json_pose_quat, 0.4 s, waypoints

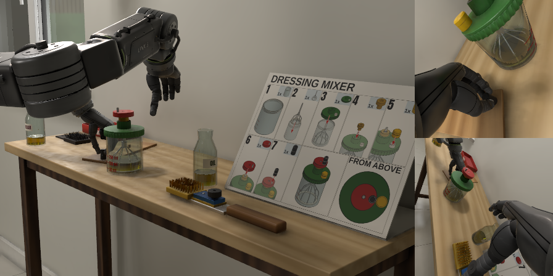R 446 -318 209, 7 7 -100, 70 71 10, 81, tips 13 -25 94, 17 104 95, 3 104 96, -11 105 93, -24 99 76. L 541 62 34, 0 -1 -100, -77 64 0, 9, tips 13 -28 104, 20 -49 105, 6 -51 105, -8 -34 53, -18 -33 48. Base. Camera -256 -1255 394, 65 73 -21, 74 -67 1
{"right": {"position": [0.446, -0.318, 0.209], "rotation": [0.019, 0.380, 0.924, 0.044], "gripper": 0.081, "thumb": [0.013, -0.025, 0.094], "index": [0.017, 0.104, 0.095], "middle": [0.003, 0.104, 0.096], "ring": [-0.011, 0.105, 0.093], "little": [-0.024, 0.099, 0.076]}, "left": {"position": [0.541, 0.062, 0.034], "rotation": [0.003, 0.423, -0.906, 0.003], "gripper": 0.009, "thumb": [0.013, -0.028, 0.104], "index": [0.020, -0.049, 0.105], "middle": [0.006, -0.051, 0.105], "ring": [-0.008, -0.034, 0.053], "little": [-0.018, -0.033, 0.048]}, "base": [0.000, 0.000, 0.000]}

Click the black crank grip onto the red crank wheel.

{"right": {"position": [0.446, -0.319, 0.209], "rotation": [0.021, 0.383, 0.922, 0.041], "index": [0.018, 0.104, 0.095], "little": [-0.024, 0.100, 0.075]}, "left": {"rotation": [0.003, 0.418, -0.908, 0.001], "gripper": 0.000, "thumb": [0.014, -0.038, 0.100], "index": [0.019, -0.044, 0.103], "middle": [0.005, -0.045, 0.103], "ring": [-0.008, -0.034, 0.050], "little": [-0.018, -0.033, 0.045]}, "base": [0.000, 0.000, -0.001]}
